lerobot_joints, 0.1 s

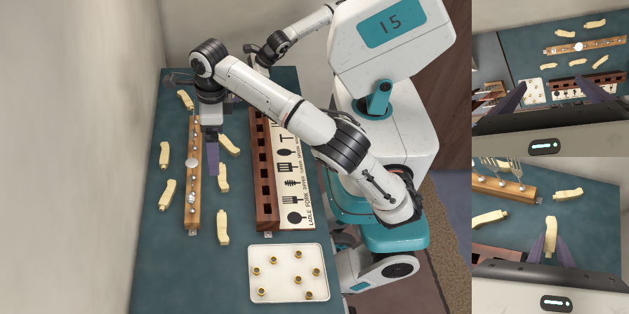R joints 51 109 -58 134 -103 49 -147, 396 -410 61, 53 3 -84, 6 -100 0, 29. L joints 146 10 -127 63 -33 100 -141, 467 104 339, 0 0 -100, 0 -100 0, 128. Torso joints 257. Base. Camera 438 804 1106, -2 -66 -75, -100 3 0
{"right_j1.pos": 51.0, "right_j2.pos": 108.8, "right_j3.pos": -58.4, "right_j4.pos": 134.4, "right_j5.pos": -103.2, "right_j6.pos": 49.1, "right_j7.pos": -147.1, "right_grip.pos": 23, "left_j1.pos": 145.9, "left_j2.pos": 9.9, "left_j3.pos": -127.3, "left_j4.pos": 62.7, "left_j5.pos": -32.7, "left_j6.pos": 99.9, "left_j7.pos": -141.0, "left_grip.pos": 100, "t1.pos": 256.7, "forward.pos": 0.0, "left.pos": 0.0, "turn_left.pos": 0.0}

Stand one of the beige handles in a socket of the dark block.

{"right_j1.pos": 52.1, "right_j2.pos": 96.8, "right_j3.pos": -43.4, "right_j4.pos": 134.1, "right_j5.pos": -93.8, "right_j6.pos": 76.2, "right_j7.pos": -142.8, "right_grip.pos": 15, "left_j1.pos": 145.9, "left_j2.pos": 9.9, "left_j3.pos": -127.2, "left_j4.pos": 62.7, "left_j5.pos": -32.7, "left_j6.pos": 100.0, "left_j7.pos": -141.1, "left_grip.pos": 100, "t1.pos": 256.6, "forward.pos": 0.0, "left.pos": 0.0, "turn_left.pos": 0.0}
